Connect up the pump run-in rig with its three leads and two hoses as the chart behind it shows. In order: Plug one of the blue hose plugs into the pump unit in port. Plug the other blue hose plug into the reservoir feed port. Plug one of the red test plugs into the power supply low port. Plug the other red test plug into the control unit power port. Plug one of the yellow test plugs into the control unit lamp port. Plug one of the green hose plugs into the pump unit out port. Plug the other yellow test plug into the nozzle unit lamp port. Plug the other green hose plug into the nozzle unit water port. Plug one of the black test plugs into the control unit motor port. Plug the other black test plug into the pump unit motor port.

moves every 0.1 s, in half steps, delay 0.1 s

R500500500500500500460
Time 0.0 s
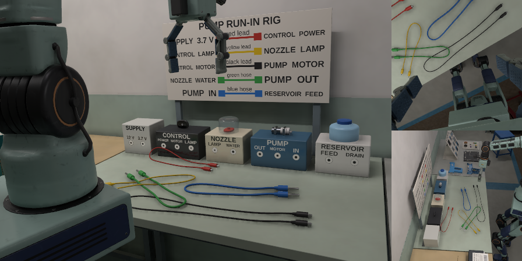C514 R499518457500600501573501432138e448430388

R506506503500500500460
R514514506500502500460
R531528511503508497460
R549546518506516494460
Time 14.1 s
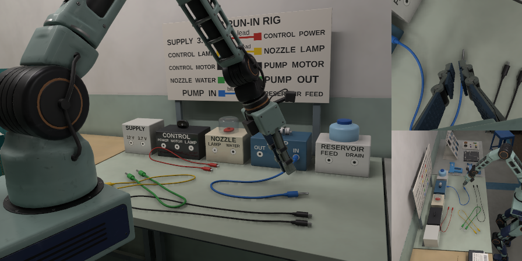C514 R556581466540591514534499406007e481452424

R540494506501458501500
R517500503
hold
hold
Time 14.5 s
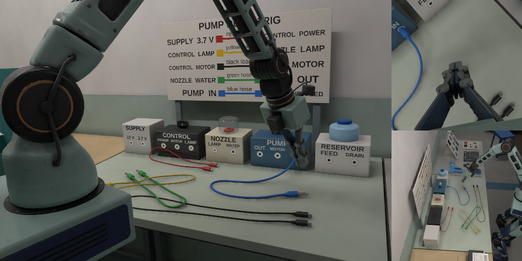C514 R564579467534591525561499421000e494453410

hold
R496494499500506500530
R490490499500514500500
R480496497500528500500
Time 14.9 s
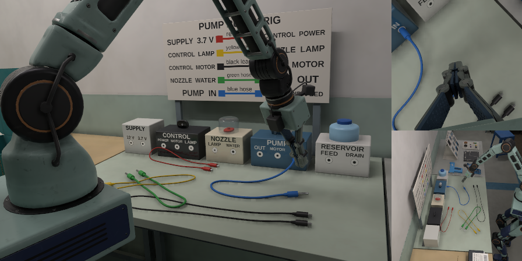C514 R564579467534591525560500420000e493452411

R475508494500544500500
R472516494500554500500
R475522494499560499500
R480522494500554497500
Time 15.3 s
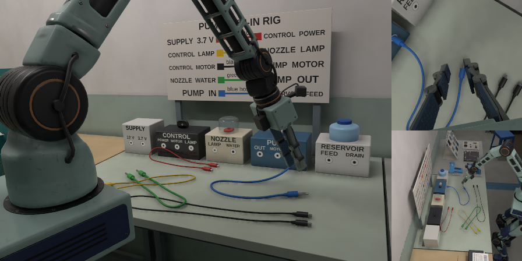C514 R559580466539591515535501406030e482452423

R484520496500544497500
R492518494499530499500
R496516499499516499500
R497510500
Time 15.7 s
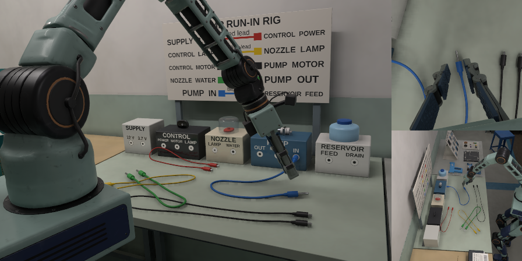C514 R555584465542591501502500400030e472457437

R499504499500502500500
hold
hold
R500518500
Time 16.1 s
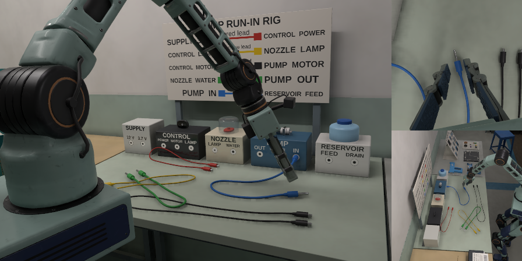C514 R555586465543590500499500400030e471458439

R500536500499498501500
R501552501
R500556500
R499544501
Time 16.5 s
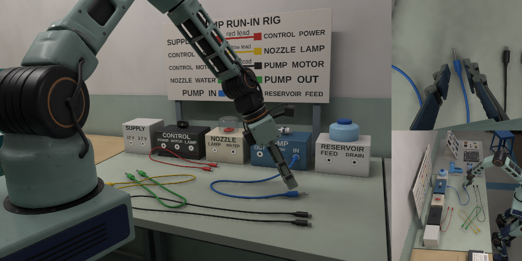C514 R555593465542591499500500400030e474463442

R499526501
R500510500
hold
hold
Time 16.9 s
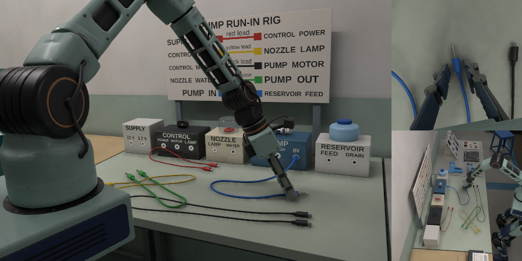C514 R555599465542591500500500400030e475467444

R499506499499500501470
hold
hold
R500504494
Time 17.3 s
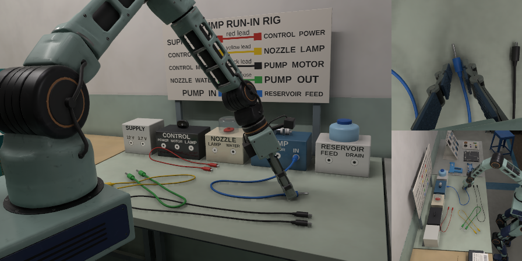C514 R555599466542591500500500400018e475467444

hold
hold
hold
hold
R501488496
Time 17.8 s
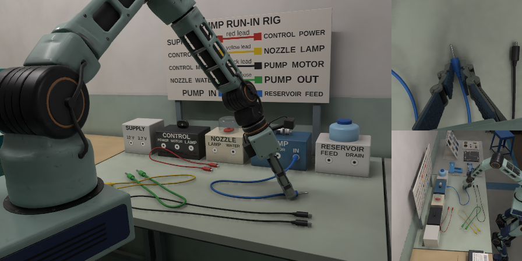C514 R555599465542591500500500400015e476467444

R501470496499498499500
R506446500500484500500
R510434504499466501500
R521436504500450503500
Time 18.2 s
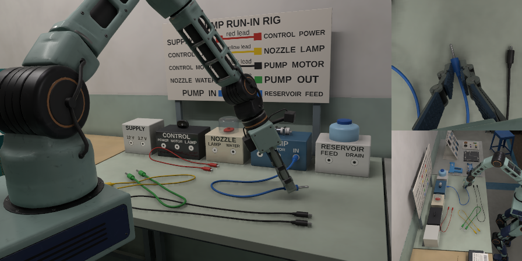C514 R556593465543591502505500400014e475462441

R528446506500438503500
R542460506501432501500
R555472507501430501500e598498383
R558494516503430503500e603528394
